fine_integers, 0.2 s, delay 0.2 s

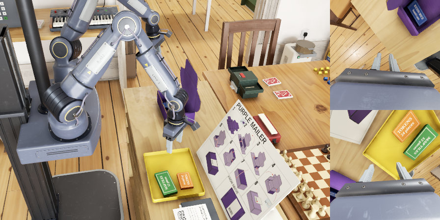R 455 -238 852, 0 0 -100, -70 -72 0, 65. L 495 308 943, 17 1 -98, -67 -73 -12, 22. Base. Camera 190 -1141 1764, 19 76 -62, 98 -21 3
45484,-23810,85157,-29073,11845,-28,6539,49473,30767,94283,-28462,11249,-2451,2207,0,0,0

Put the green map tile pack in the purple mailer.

40593,-33492,83538,-24995,19102,47,6539,49476,30740,94286,-28452,11247,-2446,2207,10,5,0
